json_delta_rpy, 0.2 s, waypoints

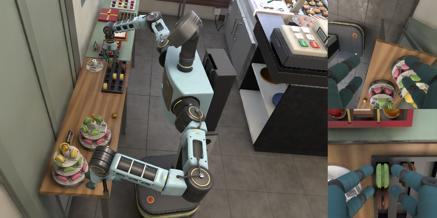R 350 -629 49, 0 1 -100, -98 17 0, 24, tips 19 -21 131, 19 20 131, -19 20 131, -19 -21 131. L 411 372 241, 2 -20 -98, 99 11 0, 63, tips 19 40 131, 19 -40 131, -19 -40 131, -19 40 131. Base. Camera 378 896 1203, -19 -66 -73, -98 16 11

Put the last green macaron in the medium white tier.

{"right": {"position": {"x": 0.1, "y": 0.5, "z": -16.8}, "rotation": {"roll": -0.5, "pitch": -0.4, "yaw": -0.4}, "thumb": {"thumb_x": 0.0, "thumb_y": -0.1, "thumb_z": 0.0}, "index": {"index_x": 0.0, "index_y": -0.6, "index_z": -0.2}, "middle": {"middle_x": 0.0, "middle_y": -0.6, "middle_z": -0.1}, "ring": {"ring_x": 0.0, "ring_y": -0.1, "ring_z": -0.1}}, "left": {"position": {"x": 0.0, "y": -0.2, "z": 0.0}, "thumb": {"thumb_x": 0.0, "thumb_y": -0.1, "thumb_z": 0.4}, "index": {"index_x": 0.0, "index_y": -0.4, "index_z": 0.0}, "middle": {"middle_x": 0.0, "middle_y": -0.4, "middle_z": 0.0}, "ring": {"ring_x": 0.0, "ring_y": 0.4, "ring_z": 0.1}}}
